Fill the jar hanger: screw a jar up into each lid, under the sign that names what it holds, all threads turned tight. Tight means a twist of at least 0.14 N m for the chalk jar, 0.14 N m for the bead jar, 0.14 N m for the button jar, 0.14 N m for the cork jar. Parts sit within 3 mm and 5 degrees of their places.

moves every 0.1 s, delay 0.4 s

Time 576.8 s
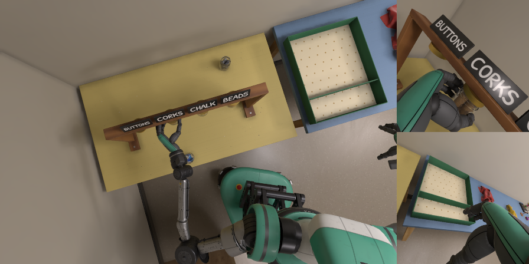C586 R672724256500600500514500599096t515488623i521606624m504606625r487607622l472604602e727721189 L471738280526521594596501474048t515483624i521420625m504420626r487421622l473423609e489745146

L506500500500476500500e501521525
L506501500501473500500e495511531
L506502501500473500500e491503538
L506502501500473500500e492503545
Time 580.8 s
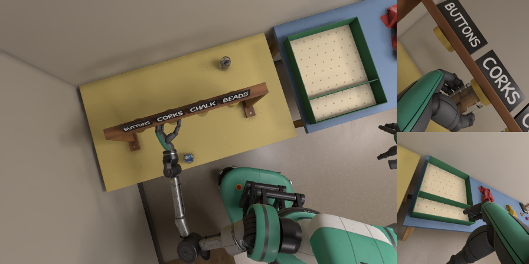C586 R672724256500600500514500599096t515488623i521606624m504606625r487607622l472604602e727721189 L471741282544492589590500456048t515483624i521420625m504420625r488419621l472421609e490750147

L505503500500468499500t499490498i500507499m500505499e551538548
L505503501499468499500t498491499e547527551
L505503501499468499500e541517552
L505503502500469499500t498490499e532508550
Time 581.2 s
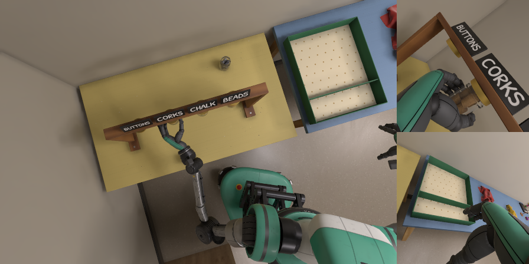C586 R672724256500600500514500599096t515488623i521606624m504606625r487607622l472604602e727721189 L471740282501492600600501500049t516484624i521420625m504420625r488420622l473422609e509776156

L504503503500470499500e518500547
L504502502500475500500e505495537
L503502501500481500500t498492499i499505500m500503500r500501500e501495528
L502502501500488500500t499497500i500502500m500501500
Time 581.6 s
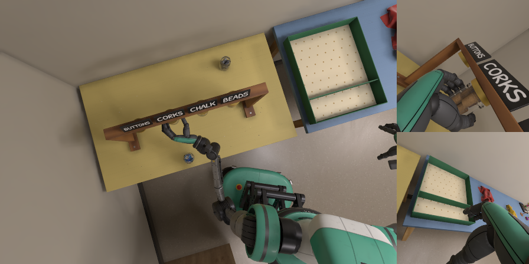C586 R672724256500600500514500599096t515488623i521606624m504606625r487607622l472604602e727721189 L471740281456492589590500545050t516485624i522420625m504420625r488420622l473422609e529788177

L501502500500494500500t500501500i500499500m500499500r500499500l500499500
L501502500499497500500i500499500m500499500r500499500l500498500
L500501500t500502500i500498500m500498500r500498500l500497500
L499500499500507499500t500502500i500498500m500498500r500497500l500497500
